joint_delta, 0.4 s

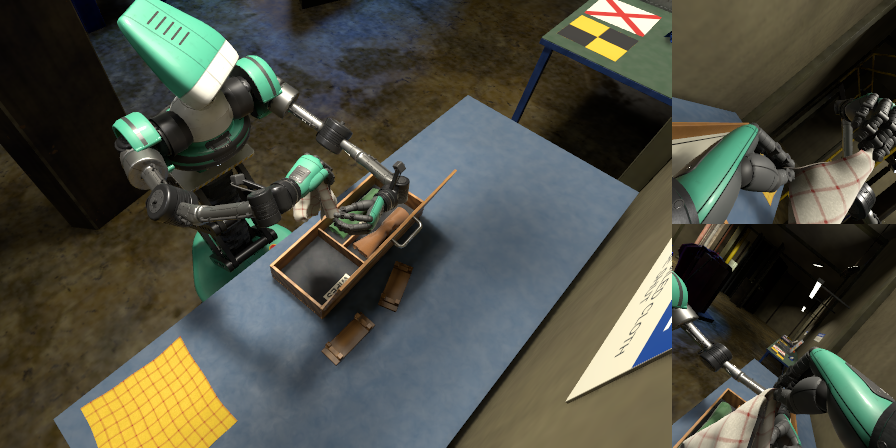R joints 104 13 -50 44 130 -89 -55, 543 26 1275, -12 56 -82, -18 80 57, 0, tips 17 43 125, 22 53 127, 5 44 123, -12 47 121, -28 49 109. L joints 73 20 -37 48 139 -76 7, 603 45 1157, -59 -80 8, -81 58 -14, 0, tips 15 -38 126, 22 -51 126, 4 -53 125, -13 -52 122, -27 -52 110. Torso joints 239. Base. Camera 1064 -425 2069, -40 40 -82, 69 73 2

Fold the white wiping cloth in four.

R500500500500500500500500t504539476i496473487m500493495r500500500l501500500 Lt502479493i498512496m501506498r500505500l500502500
